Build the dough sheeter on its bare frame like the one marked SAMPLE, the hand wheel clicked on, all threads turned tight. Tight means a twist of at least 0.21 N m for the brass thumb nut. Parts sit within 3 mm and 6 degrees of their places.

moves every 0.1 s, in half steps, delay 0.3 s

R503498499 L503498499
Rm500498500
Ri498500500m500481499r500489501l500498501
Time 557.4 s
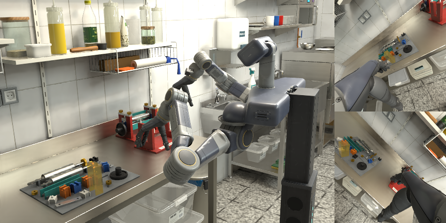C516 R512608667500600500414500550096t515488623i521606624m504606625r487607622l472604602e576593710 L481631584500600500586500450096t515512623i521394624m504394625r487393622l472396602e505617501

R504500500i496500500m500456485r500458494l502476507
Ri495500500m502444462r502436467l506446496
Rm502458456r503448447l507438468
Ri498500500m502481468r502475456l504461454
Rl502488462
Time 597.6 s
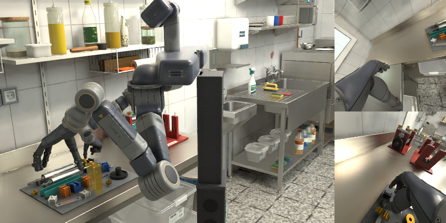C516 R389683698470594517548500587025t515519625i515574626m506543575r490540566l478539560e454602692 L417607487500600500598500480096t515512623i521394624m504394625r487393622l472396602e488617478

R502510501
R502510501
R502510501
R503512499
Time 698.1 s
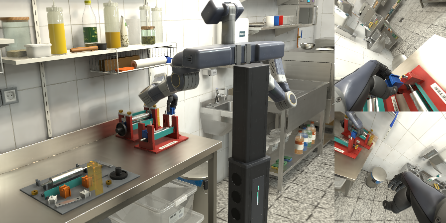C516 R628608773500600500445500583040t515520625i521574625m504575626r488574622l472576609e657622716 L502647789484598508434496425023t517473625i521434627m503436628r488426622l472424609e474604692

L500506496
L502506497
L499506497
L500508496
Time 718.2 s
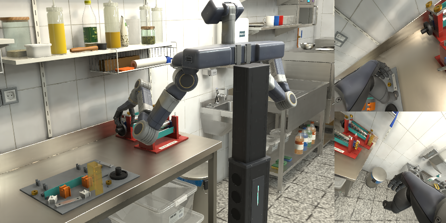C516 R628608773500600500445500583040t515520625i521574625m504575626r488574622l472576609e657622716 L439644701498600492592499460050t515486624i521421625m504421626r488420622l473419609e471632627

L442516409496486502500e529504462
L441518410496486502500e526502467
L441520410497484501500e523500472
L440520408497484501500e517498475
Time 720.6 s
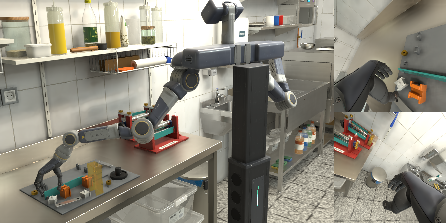C516 R628608772500600500445500583040t515520625i521574625m504575626r488574622l472576609e657622716 L368680596505598483600496509050t515486624i521421625m504421626r488420622l473418609e469622606

hold
hold
L504500500
hold
hold
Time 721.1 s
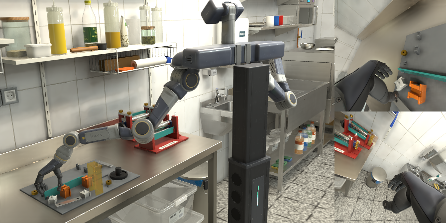C516 R628608772500600500445500583040t515520625i521574625m504575626r488574622l472576609e657622716 L368681596505598483600497509050t515486624i521421625m504421626r488420622l473418609e470622606

hold
Lt500495500i500505500m500505500r500505500l500505500
hold
Lt500495500i500505500m500505500r500505499
Lt500497500i500502500m500501500l500502500
Lt501487498i500507499m500504499r500501500
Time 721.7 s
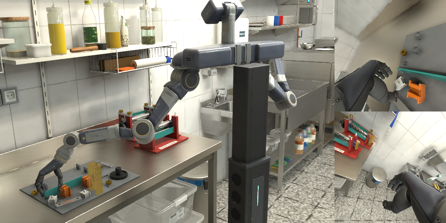C516 R628608773500600500445500583040t515520625i521574625m504575626r488574622l472576609e657622716 L369681596505598483600497509048t515485624i521422625m504421626r488421622l473419609e470623606

Lt500498500i500502500m500502500
L502508501t500502500i500499500m500501500
L503524499m500499500
L503534499i500498500m500499500
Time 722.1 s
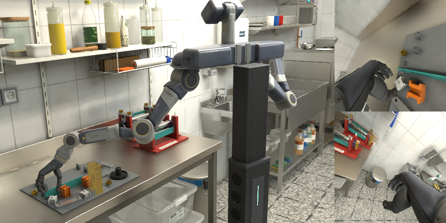C516 R628608773500600500445500583040t515520625i521574625m504575626r488574622l472576609e657622716 L368681596505598483600497509032t515475624i521429625m504427625r488426622l473424609e470623606

L502536501
L502532501
L501526498
L501516498
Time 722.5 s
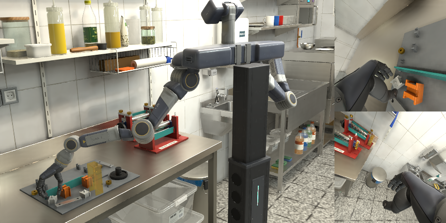C516 R628608772500600500445500583040t515520625i521574625m504575626r488574622l472576609e657622716 L369686596505598483600497509038t515480624i521427625m504427625r488426622l473424609e469623607

hold
hold
hold
Lt501490500i500509500m500510500
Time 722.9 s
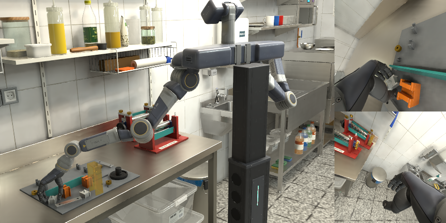C516 R628608773500600500445500583040t515520625i521574625m504575626r488574622l472576609e657622716 L368692596505598483600497509038t515480624i521427625m504427625r488426622l473424609e468623609

hold
Li500509500m500509500
Lt501493500i500508500m500507499
Lt501489499i500509499m501510498
Lt501489499i499510499m501511497
Li499513497
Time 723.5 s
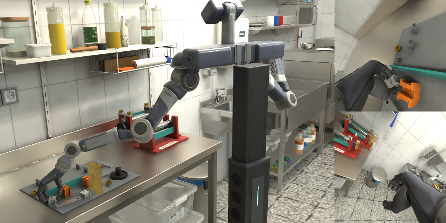C516 R628608773500600500445500583040t515520625i521574625m504575626r488574622l472576609e657622716 L368691596505598483600497509026t516475625i521433626m504434626r488426622l473424609e468623609

Lt500488498i499514496m500509497
Lt500486498i499512496m500507498
hold
hold
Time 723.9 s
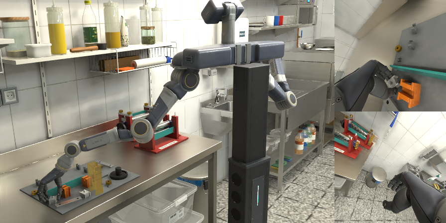C516 R628608773500600500445500583040t515520625i521574625m504575626r488574622l472576609e657622716 L368691596504598483600497509024t516477626i521437627m504437626r488426622l473424609e468623609

L504474498e506498485
L506446501500502500500
L516424521502504501500
L530418543500506500500
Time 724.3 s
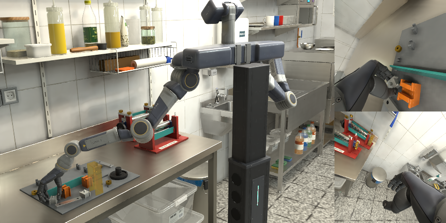C516 R628608773500600500445500583040t515520625i521574625m504575626r488574622l472576609e657622716 L368691596505598483600497509024t516478626i520438626m504438627r488426622l473424609e468623609

L544426563500512500500
L554440575500520500500
L558452583500526500500
L559458585501526498500e537534519
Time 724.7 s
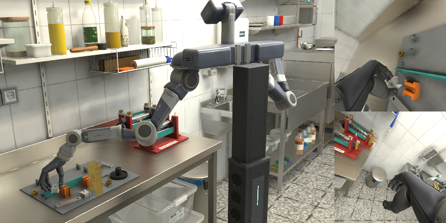C516 R628608772500600500445500583040t515520625i521574625m504575626r488574622l472576609e657622716 L372678601504598483600497507025t515478626i520439626m504438626r488426622l473424609e474625605

L561462586501528498500e533538538
L561466586501530498500e530534540
L561468586501532498500e527530541
L561468586500532500500
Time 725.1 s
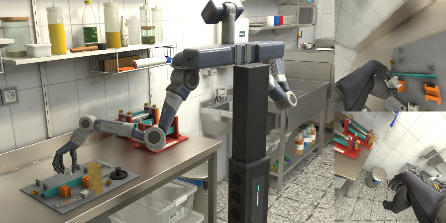C516 R628608773500600500445500583040t515520625i521574625m504575626r488574622l472576609e657622716 L384666618501598482599497490025t515478626i520439626m504439626r488426622l473424609e483633606

L561470586500534500500
L561472586501534498500
L563476587501536498500
L561476586500536500500
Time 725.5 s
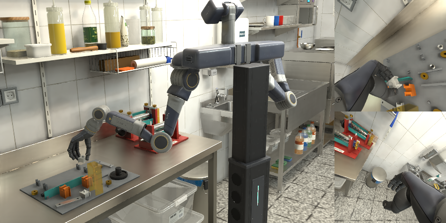C516 R628608773500600500445500583040t515520625i521574625m504575626r488574622l472576609e657622716 L396660637497598482595497467025t515478627i520439626m504439626r488426622l473424609e489639615

L561476586500536500500e500502507
L561478586501538498500
L560478584501538498500
L558478583501536498500
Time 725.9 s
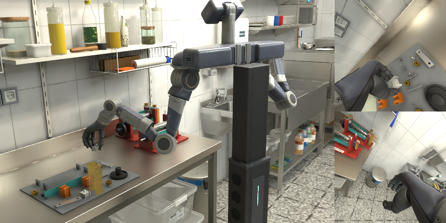C516 R628608773500600500445500583040t515520625i521574625m504575626r488574622l472576609e657622716 L410654656492598484583497444025t515478627i520439626m504439626r488426622l473424609e493642619

L558480583500536500500
L558482583500538500500
L559482581501538498500e468488507
L559482581501538498500e463486508
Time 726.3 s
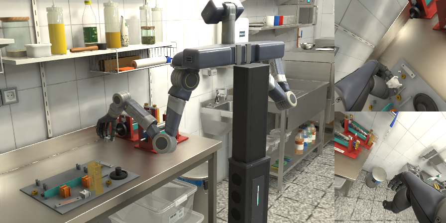C516 R628608773500600500445500583040t515520625i521574625m504575626r488574622l472576609e657622716 L423650675489598486564497423025t515478627i520439626m504439626r488426622l473424609e491642620

L558484580500536500500e460484516
L558484583500536500500e456484523
L558484583501536498500e455480529
L558486583501538498500e454478536
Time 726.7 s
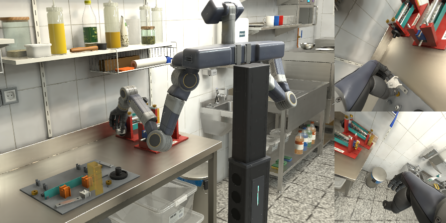C516 R628608773500600500445500583040t515520625i521574625m504575626r488574622l472576609e657622716 L435646693485598490539496408025t515478627i520439626m504439626r488426622l473424609e485640623

L560486584500538500500e454476543
L562486585502536501500e455474550
L561486586503536499500
L559488585501536498500
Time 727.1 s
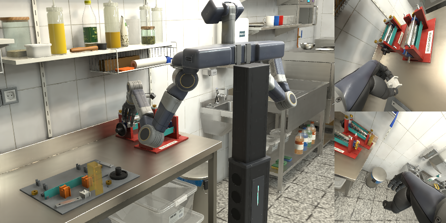C516 R628608773500600500445500583040t515520625i521574625m504575626r488574622l472576609e657622716 L448643712483598494512496401025t515478627i520439626m504439626r488426622l473424609e475636629

L559488585500534500500
L562490585502534501500
L562490585503532499500
L562492585503530499500
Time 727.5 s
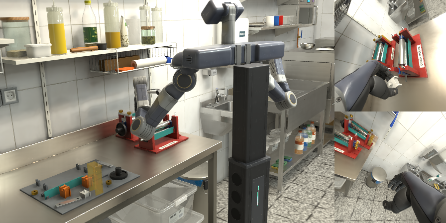C516 R628608773500600500445500583040t515520625i521574625m504575626r488574622l472576609e657622716 L461640731482598498485495401025t515478627i520439626m504439626r488426622l473424609e466629642

L561494586502530501500e496460579
L559496585500530500500e502458580
L559498585500528500500e513460581
L559502585503526499500e523464580
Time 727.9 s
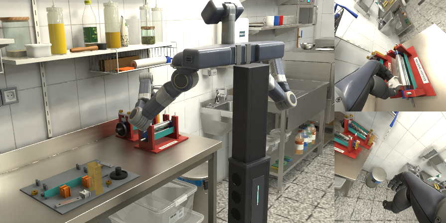C516 R628608773500600500445500583040t515520625i521574625m504575626r488574622l472576609e657622716 L475639751482598503461496408025t515478627i520439626m504439626r488426622l473424609e463622659

L559506585503522499500
L556512583502520501500
L553522577502512501500
L545534566
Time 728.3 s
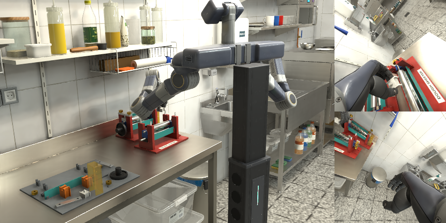C516 R628608773500600500445500583040t515520625i521574625m504575626r488574622l472576609e657622716 L489639770483598506442495418025t515478627i520439626m504439626r488426622l473424609e466613677

L526542538
L507542511502500501500
L497528498
hold
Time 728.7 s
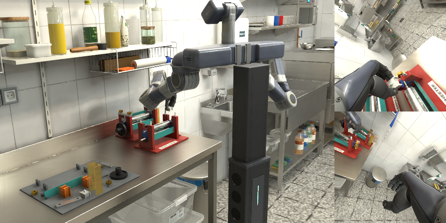C516 R628608773500600500445500583040t515520625i521574625m504575626r488574622l472576609e657622716 L501644788484598508435495424025t515478627i520439626m504439626r488426622l473424609e476607692

hold
hold
hold
hold
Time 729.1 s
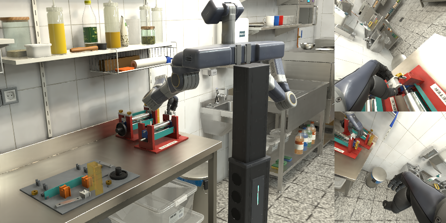C516 R628608773500600500445500583040t515520625i521574625m504575626r488574622l472576609e657622716 L502650790484598508435495424025t515478627i520439626m504439626r488426622l473424609e479609692

hold
L497496494
hold
hold
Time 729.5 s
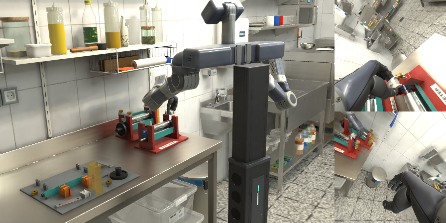C516 R628608773500600500445500583040t515520625i521574625m504575626r488574622l472576609e657622716 L502650790484598508435495424025t515478627i520439626m504439626r488426622l473424609e479609692

hold
hold
L501502498495498501500
L502504501491494504500
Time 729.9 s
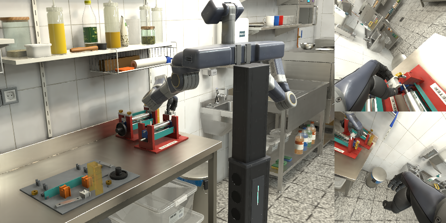C516 R628608773500600500445500583040t515520625i521574625m504575626r488574622l472576609e657622716 L502650790484598508435495424025t515478627i520439626m504439626r488426622l473424609e478609692

L501506498
L502506497499498502500
L500506496
L500506496
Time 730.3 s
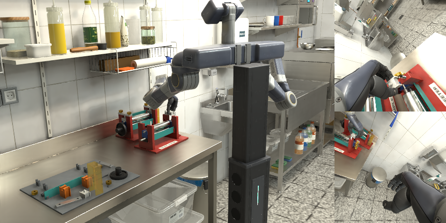C516 R628608773500600500445500583040t515520625i521574625m504575626r488574622l472576609e657622716 L502651790482598504437491423025t515478627i520439626m504439626r488426622l473424609e480607694

L499508495
L499508497
L499504497
hold
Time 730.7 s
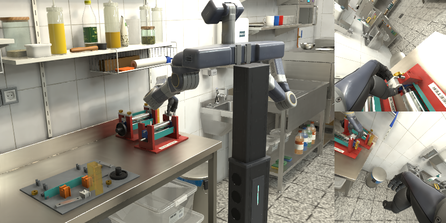C516 R628608773500600500445500583040t515520625i521574625m504575626r488574622l472576609e657622716 L502653790481598504437491423025t515478627i520439626m504439626r488426622l473424609e480608694

hold
hold
L499508497
L499516497502498501500
L500518496
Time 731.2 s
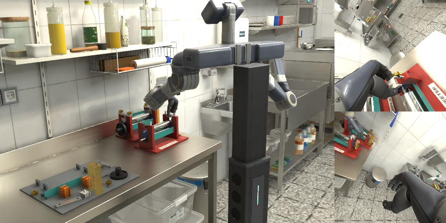C516 R628608773500600500445500583040t515520625i521574625m504575626r488574622l472576609e657622716 L502654790481598504437491423025t515478627i520439626m504439626r488426622l473424609e480609694

L500512496502498501500
L500506496
hold
L499498497
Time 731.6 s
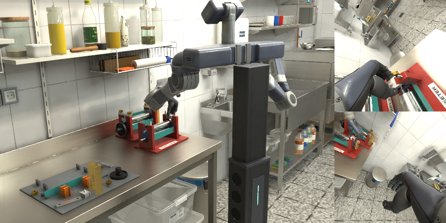C516 R628608773500600500445500583040t515520625i521574625m504575626r488574622l472576609e657622716 L502657790481598504438491422025t515478627i520439626m504439626r488426622l473424609e481610693

hold
Lt501488498i500499499m500504498
Lt500496500i500499500m500501500
Lt500501500m500499500r500499500l500499500
Lt500502500i500499500m500498500r500497500l500497500
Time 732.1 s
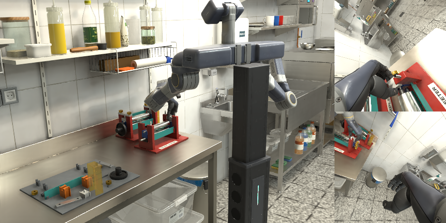C516 R628608773500600500445500583040t515520625i521574625m504575626r488574622l472576609e657622716 L502658790481598504438491422025t515478627i520439626m504439626r488426622l473424609e481610693

Lt500503500i500498500m500497500r500496500l500496500
Lt500504500i500495500m500495500r500495500l500495500
Lt500506498i500489500m500489499r500489500l500491500
Lt500502498r500493500l500494500
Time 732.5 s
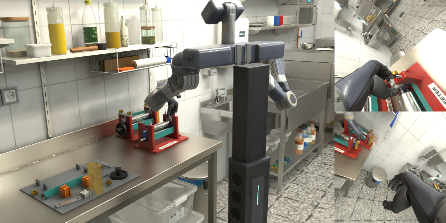C516 R628608773500600500445500583040t515520625i521574625m504575626r488574622l472576609e657622716 L502658790481598504438491422028t515480627i520437626m504437627r488424622l473422609e481610693

Lt500499498m500494499r500498500
Lt500497499r500504500l500502500
L500496496t500497500r500506500l500505500
L500470496i500501500r500506500l499506500e491484504
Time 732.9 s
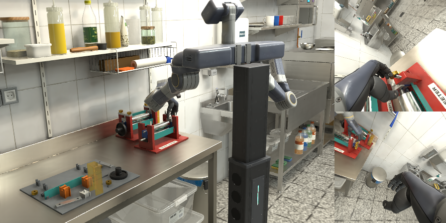C516 R628608773500600500445500583040t515520625i521574625m504575626r488574622l472576609e657622716 L502658790481598504438491422043t515484625i521427626m504426626r488415622l473414609e481610693

L495444493500498500500r500507500l500506500
L471440470500494500500l500505500
L447452444501488498500
L429474427503484499500
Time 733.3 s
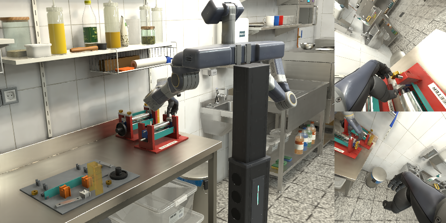C516 R628608773500600500445500583040t515520625i521574625m504575626r488574622l472576609e657622716 L502654790481598504438491422040t516481625i521426626m504426626r488422622l473420609e480609693

L424494424503482499500e453530429
L434514431500484500500
L450524448500490500500
L473520471
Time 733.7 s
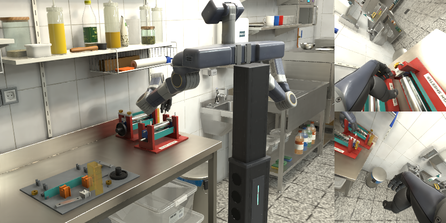C516 R628608773500600500445500583040t515520625i521574625m504575626r488574622l472576609e657622716 L490646778480598504446493416040t516481625i521426626m504426626r488425622l473423609e471611684

hold
hold
hold
L500498496i500499500
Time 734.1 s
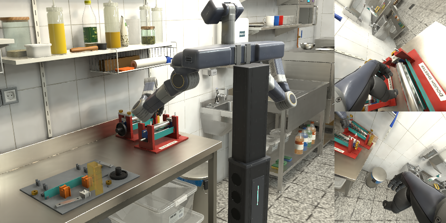C516 R628608773500600500445500583040t515520625i521574625m504575626r488574622l472576609e657622716 L481650769480598503452493413040t516481625i521427626m504426626r488426622l473424609e466617673

Lt499503500i500495501m500505498r500501499
Lt499512501i498485501m501518487r500513494l501506499
Lt499523500i496475499m502530467r501530476l503523490
Lt500527498i495474497m502524458r502533456l506537470
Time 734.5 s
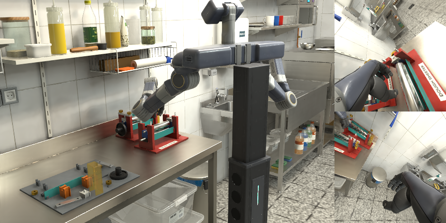C516 R628608773500600500445500583040t515520625i521574625m504575626r488574622l472576609e657622716 L481650770480598503452493413040t516481625i521426626m504426626r488426622l473424609e466617673

Lt501520497m502512464r501519457l504530455
Lm501502484r500504471l503514464
Lt500504499m500501494r500499487l500501480
Lm500500497r500500495l501500496
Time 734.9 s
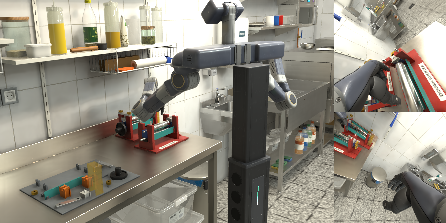C516 R628608773500600500445500583040t515520625i521574625m504575626r488574622l472576609e657622716 L481650769480598503452493413063t515505625i516398625m506456587r489459588l478456590e466617673

Ll501500498
L493488492500498500500t500488502i500506502r501500498l500499498
L482462480500496500500t500483502i500511502
L464446463501494498500t500485501i500511501
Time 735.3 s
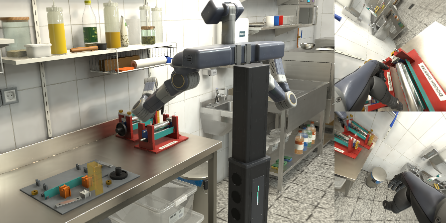C516 R628608773500600500445500583040t515520625i521574625m504575626r488574622l472576609e657622716 L481650769480598503452493413071t515512623i515394624m506457576r489460568l479462562e466617673

L443454439501490498500t500490500i500511500
L427474423502486501500t500491499i500510499e475510435
L421492417502484501500t500487500i500511500
L421504417501484498500t500488500i500512500
